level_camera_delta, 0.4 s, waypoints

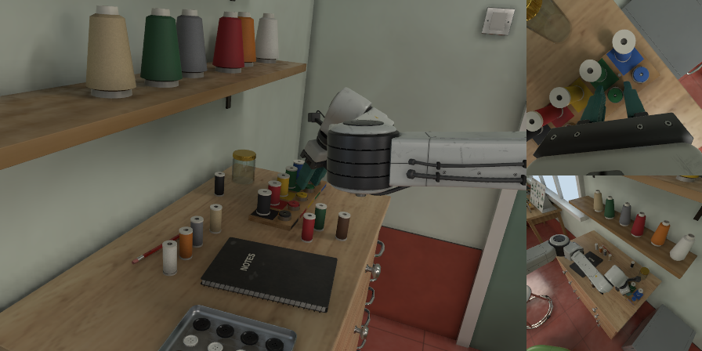R 141 394 996, -25 90 34, 80 -1 61, 34. Base. Camera 1281, 3 36 93, 100 -7 0

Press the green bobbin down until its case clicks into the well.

R498492502500500500480 B500500500
